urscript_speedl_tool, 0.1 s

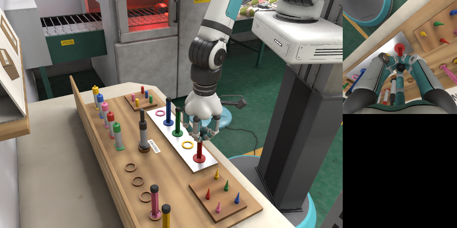R 91 471 579, 2 100 0, -89 2 -46, 6, tips 0 -10 145, 7 -3 143, 7 9 145, -6 9 145, -7 -3 143. Base. Camera 588, 1 56 83, 100 -1 0

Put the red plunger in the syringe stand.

speedl(in_tool([0.002, -0.019, 0.027, -0.14, 0.00, 0.00]), a=5)
rq_move(217)
set_thumb([0.000, 0.000, 0.000])
set_index([0.000, 0.000, 0.000])
set_middle([0.000, 0.000, 0.000])
set_ring([0.000, 0.000, 0.000])
set_little([0.000, 0.000, 0.000])
set_base([0.000, 0.000, 0.00])
